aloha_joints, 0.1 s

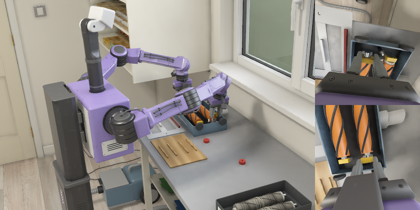R joints 100 0 64 40 -25 -81 -28, 650 28 88, 4 34 -94, 99 -13 0, 31. L joints 114 37 53 75 -39 -90 -43, 602 274 90, 0 0 -100, 99 -13 0, 31. Torso joints 672. Base. Camera -384 -1545 964, 38 84 -40, 90 -44 -6
[1.990, 0.652, 0.928, 1.303, -0.676, -1.572, -0.753, 0.33, 1.738, -0.006, 1.119, 0.702, -0.444, -1.405, -0.482, 0.33, 0.672, 0.000, 0.000, 0.000]

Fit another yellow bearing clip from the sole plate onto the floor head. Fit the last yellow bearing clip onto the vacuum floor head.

[1.955, 0.643, 0.919, 1.298, -0.704, -1.524, -0.762, 0.18, 1.691, -0.010, 1.120, 0.688, -0.478, -1.371, -0.507, 0.18, 0.672, 0.000, 0.000, 0.000]
